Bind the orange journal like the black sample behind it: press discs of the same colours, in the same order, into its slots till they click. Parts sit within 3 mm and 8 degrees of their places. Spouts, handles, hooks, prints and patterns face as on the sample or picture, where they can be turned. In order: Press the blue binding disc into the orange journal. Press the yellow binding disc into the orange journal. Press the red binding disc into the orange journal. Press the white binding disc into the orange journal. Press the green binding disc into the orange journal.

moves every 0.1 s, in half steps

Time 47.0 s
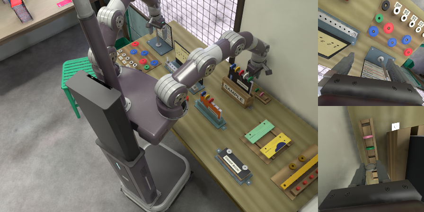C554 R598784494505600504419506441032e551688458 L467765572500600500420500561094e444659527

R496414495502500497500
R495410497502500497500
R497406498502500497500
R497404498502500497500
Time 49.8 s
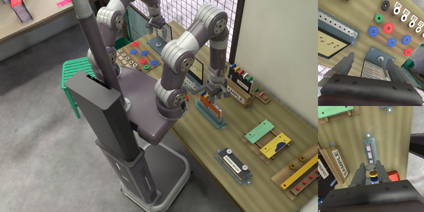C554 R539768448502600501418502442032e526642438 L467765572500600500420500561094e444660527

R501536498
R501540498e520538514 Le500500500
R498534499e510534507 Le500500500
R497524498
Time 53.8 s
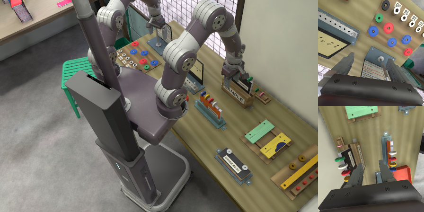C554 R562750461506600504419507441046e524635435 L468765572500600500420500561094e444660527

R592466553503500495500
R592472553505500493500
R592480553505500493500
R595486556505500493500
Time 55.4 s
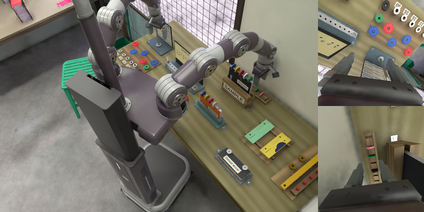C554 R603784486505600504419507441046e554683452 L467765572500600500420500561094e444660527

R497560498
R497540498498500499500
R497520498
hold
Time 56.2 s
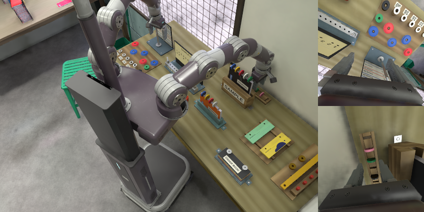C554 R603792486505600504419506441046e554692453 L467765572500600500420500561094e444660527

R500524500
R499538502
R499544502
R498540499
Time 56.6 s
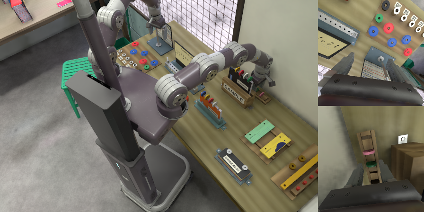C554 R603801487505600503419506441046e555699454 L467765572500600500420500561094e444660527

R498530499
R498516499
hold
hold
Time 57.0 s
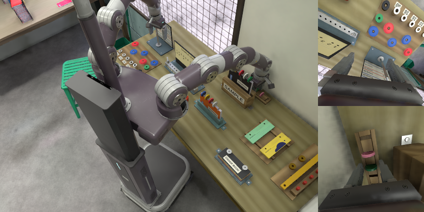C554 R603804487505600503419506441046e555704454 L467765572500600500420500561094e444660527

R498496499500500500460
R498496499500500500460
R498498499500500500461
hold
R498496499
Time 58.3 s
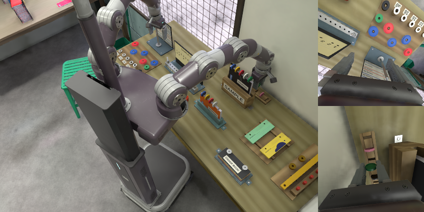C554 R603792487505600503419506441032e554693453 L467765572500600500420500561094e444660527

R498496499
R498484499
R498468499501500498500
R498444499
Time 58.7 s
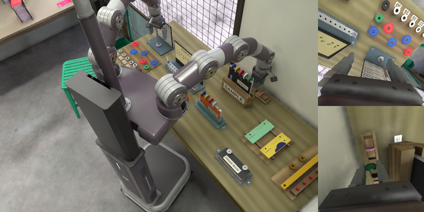C554 R604789487506600504420507441032e554690453 L467765572500600500420500561094e444660527

R497426498
R495414497500500500500
R497410498503500500500
R497406498504500498500
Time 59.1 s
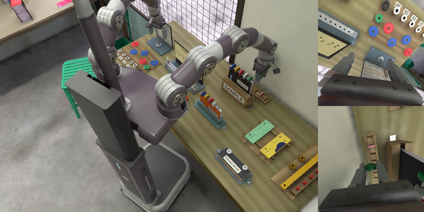C554 R603773487507600505420508441032e552676452 L467765572500600500420500561094e444660527

R497402498503500495500
R492402494503500495500
R484406488502500497500
R465416473501500498500
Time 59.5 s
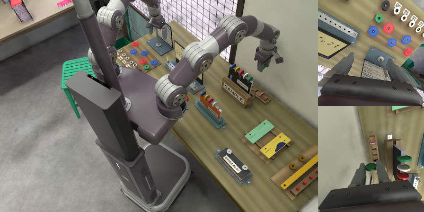C554 R602753486510599508420513441032e546660448 L467765572500600500420500561094e444660527

R444432458
R425456444
R413478436498500503500
R408496432
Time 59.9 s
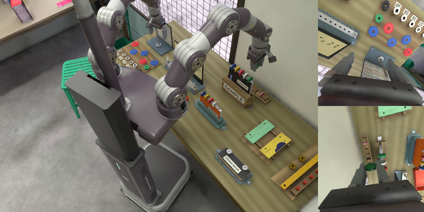C554 R588743475511599508420514441032e536644440 L467765572500600500420500561094e444660527

R408506432497500505500
R408514432495500507500
R408518432495502507500
R410524433495502507500
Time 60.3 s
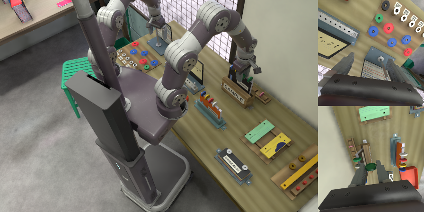C554 R569746461508599506419510442032e526636433 L467765572500600500420500561094e444660527

R413532436495502507500
R415540437495502507500
R418544439495502507500
R430552447
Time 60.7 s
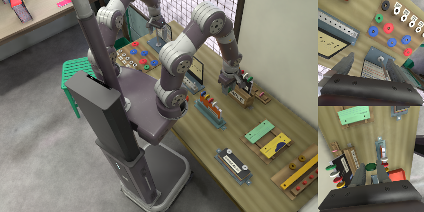C554 R552754448504600503418505442032e523635430 L467765572500600500420500561094e444660527

R443560457498500503500
R465552473
R484538488
R493520495
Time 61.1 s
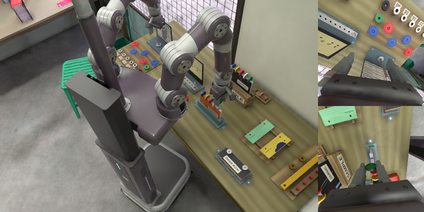C554 R544765442503600502418503442032e527641432 L467765572500600500420500561094e444660527

Re526502516
R500498497500502500500
hold
hold
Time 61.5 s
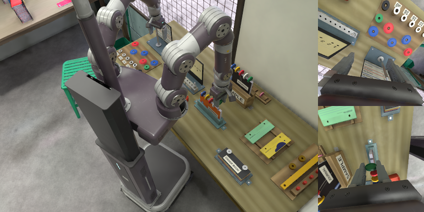C554 R544766442503600502418503443032e529641433 L467765572500600500420500561094e444660527

R498510499
R497522498
R497536498
R498540499
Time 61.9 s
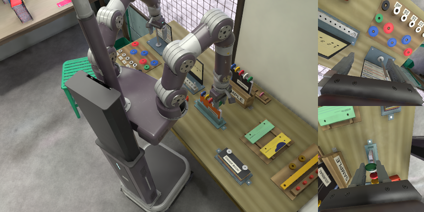C554 R544771442502600502418503443032e531645434 L467765572500600500420500561094e444660527

R498534499
R500522497
R500516497
R497514498
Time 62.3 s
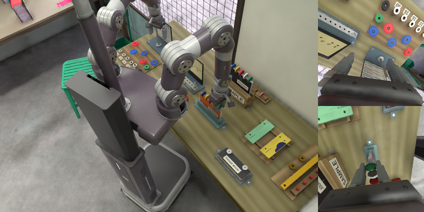C554 R544777442502600502418503443032e531651434 L467765572500600500420500561094e444660527

R497516498
R500514497
R500506497
R500500497
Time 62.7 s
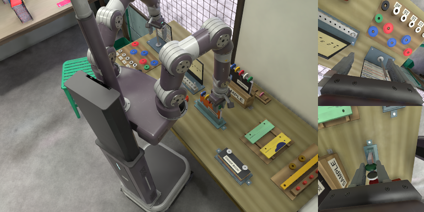C554 R544778442503600502418504443032e531653434 L467765572500600500420500561094e444660527

R501496498
R501492498
R498490499
R497490498
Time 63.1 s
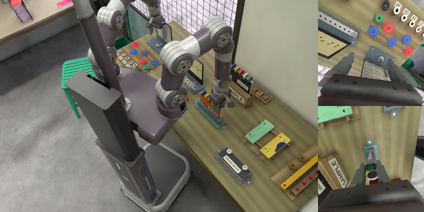C554 R544777442502600502418503443032e530652434 L467765572500600500420500561094e444660527

hold
R500496497
hold
hold
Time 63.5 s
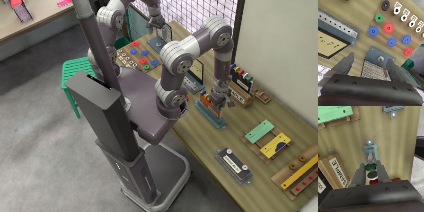C554 R544776442502600502418503443032e530651433 L467765572500600500420500561094e444660527

R498502499
R498506499
R500510497
R500510497
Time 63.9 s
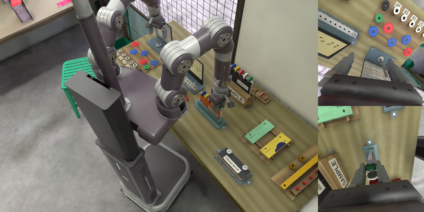C554 R544778442502600502418503443032e531652434 L467765572500600500420500561094e444660527

R498508496
R498510496
R500508497
R500506497499500502514
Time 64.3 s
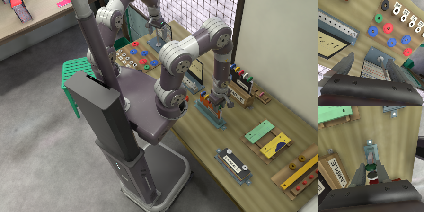C554 R544778442503600502418504443032e531653434 L467765572500600500420500561094e444660527

hold
R500504497
hold
R497494498
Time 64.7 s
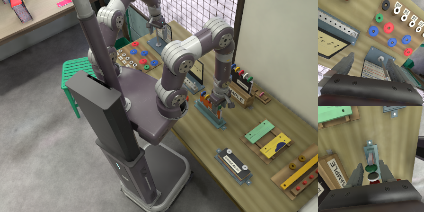C554 R544779442502600502418503443046e532653434 L468765572500600500420500561094e444660527

R497486498
R498474499e505474503 Le502504501
R500450500
R500428500
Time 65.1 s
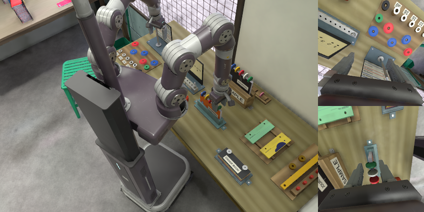C554 R544773442502600502418503443046e532647434 L467765572500600500420500561094e444660527

R497418498
R497420498
R497440498500500500500
R498462499
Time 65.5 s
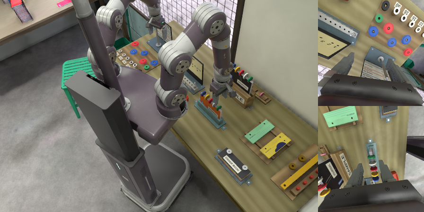C554 R544757442503600502418503443046e523634429 L467765572500600500420500561094e444660527

R500480500
hold
hold
hold
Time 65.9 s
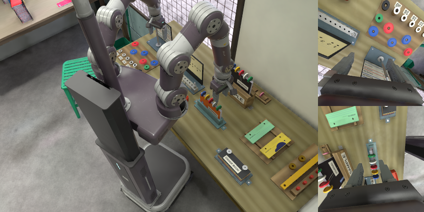C554 R544755442503600502418503443046e521633428 L467765572500600500420500561094e444660527

hold
hold
hold
hold
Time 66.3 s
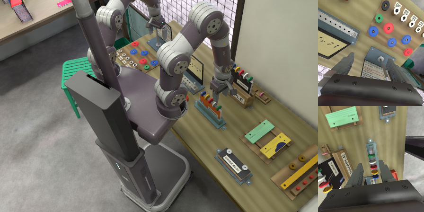C554 R544755442502600502418503443046e521633428 L467765572500600500420500561094e444660527

hold
hold
hold
hold
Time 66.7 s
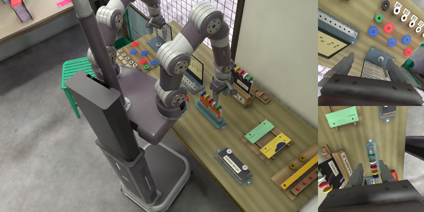C554 R544755442502600502418503443046e521633428 L467765572500600500420500561094e444660527

done
